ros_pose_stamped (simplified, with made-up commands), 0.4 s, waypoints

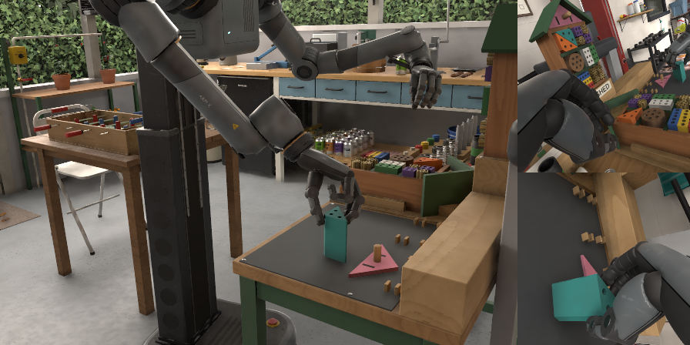R 485 -377 81, 17 -34 -92, 90 44 0, 31, tips 17 21 123, 25 69 125, 6 69 125, -13 40 64. L 570 203 210, -7 -53 -85, -52 74 -42, 10, tips 17 -34 123, 25 -60 124, 6 -60 125, -14 -60 121. Base. Camera 702 -1224 441, -38 88 -29, 92 39 -3
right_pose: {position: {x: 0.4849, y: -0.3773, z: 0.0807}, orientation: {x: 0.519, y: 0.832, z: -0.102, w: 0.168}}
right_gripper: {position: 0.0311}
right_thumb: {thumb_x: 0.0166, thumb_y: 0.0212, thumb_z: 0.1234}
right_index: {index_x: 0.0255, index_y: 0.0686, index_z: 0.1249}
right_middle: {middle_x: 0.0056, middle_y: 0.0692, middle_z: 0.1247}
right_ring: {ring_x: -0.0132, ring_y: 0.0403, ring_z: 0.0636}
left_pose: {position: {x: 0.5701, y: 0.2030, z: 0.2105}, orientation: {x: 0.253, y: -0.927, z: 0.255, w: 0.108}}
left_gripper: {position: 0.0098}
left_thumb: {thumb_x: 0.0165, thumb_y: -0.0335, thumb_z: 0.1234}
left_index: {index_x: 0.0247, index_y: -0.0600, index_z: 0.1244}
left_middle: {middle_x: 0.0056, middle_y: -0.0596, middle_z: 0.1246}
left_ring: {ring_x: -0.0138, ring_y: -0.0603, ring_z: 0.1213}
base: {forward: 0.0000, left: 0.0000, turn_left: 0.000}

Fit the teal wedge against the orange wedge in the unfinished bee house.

right_pose: {position: {x: 0.4893, y: -0.3681, z: 0.1506}, orientation: {x: 0.483, y: 0.853, z: -0.094, w: 0.173}}
right_gripper: {position: 0.0161}
right_thumb: {thumb_x: 0.0178, thumb_y: 0.0259, thumb_z: 0.1233}
right_index: {index_x: 0.0253, index_y: 0.0652, index_z: 0.1243}
right_middle: {middle_x: 0.0056, middle_y: 0.0675, middle_z: 0.1242}
right_ring: {ring_x: -0.0131, ring_y: 0.0404, ring_z: 0.0625}
left_pose: {position: {x: 0.5698, y: 0.2032, z: 0.2106}, orientation: {x: 0.253, y: -0.927, z: 0.256, w: 0.108}}
left_gripper: {position: 0.0095}
left_thumb: {thumb_x: 0.0164, thumb_y: -0.0336, thumb_z: 0.1238}
left_index: {index_x: 0.0245, index_y: -0.0596, index_z: 0.1253}
left_middle: {middle_x: 0.0056, middle_y: -0.0604, middle_z: 0.1250}
left_ring: {ring_x: -0.0142, ring_y: -0.0602, ring_z: 0.1213}
